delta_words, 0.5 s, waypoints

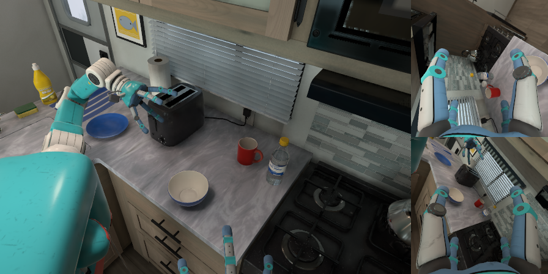R 40 451 202, -4 22 97, 100 -1 4, 126, tips 0 -73 123, 72 0 123, 0 72 123, -72 0 123. L -130 458 654, 84 38 -40, -54 41 -74, 126, tips 0 73 123, 73 0 123, 0 -73 123, -73 0 123. Camera 819, 1 65 76, 100 -1 0

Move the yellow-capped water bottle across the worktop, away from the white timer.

R right 1 L right 143 down 78 away 30 tipnear 34 tipright 4
